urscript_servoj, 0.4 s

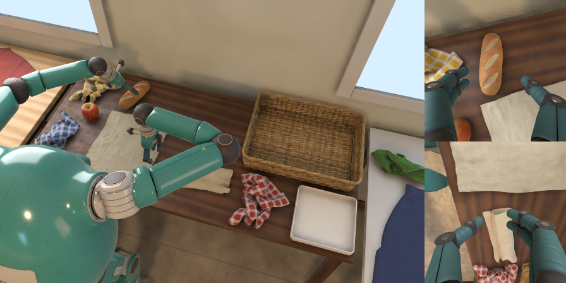R joints 79 66 -68 130 84 -86 81, 348 -175 898, 0 0 -100, 100 1 0, 40, tips 0 -30 146, 12 28 147, -12 28 147. L joints 80 35 -61 71 -122 66 -54, 660 78 870, 44 -14 -89, -30 -95 0, 92, tips 0 55 146, 12 -53 147, -12 -54 146. Torso joints 467. Base. Camera -326 -588 2050, 56 15 -81, 28 -96 2
servoj([1.3770, 1.1554, -1.1927, 2.2757, 1.4576, -1.5021, 1.4057]) # right
rq_move(173) # right
set_thumb([0.000, -0.030, 0.146]) # right
set_index([0.012, 0.028, 0.147]) # right
set_middle([-0.012, 0.028, 0.147]) # right
servoj([1.3930, 0.6123, -1.0717, 1.2475, -2.1304, 1.1563, -0.9454]) # left
rq_move(70) # left
set_thumb([0.000, 0.055, 0.146]) # left
set_index([0.012, -0.053, 0.147]) # left
set_middle([-0.012, -0.054, 0.146]) # left
set_torso([0.467])
set_base([0.000, 0.000, 0.0000])

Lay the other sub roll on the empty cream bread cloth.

servoj([1.3764, 1.1558, -1.1927, 2.2749, 1.4577, -1.5014, 1.4046]) # right
servoj([1.3902, 0.6017, -1.0752, 1.2228, -2.1343, 1.1398, -0.9560]) # left
rq_move(69) # left
set_index([0.012, -0.054, 0.147]) # left
set_middle([-0.012, -0.054, 0.147]) # left
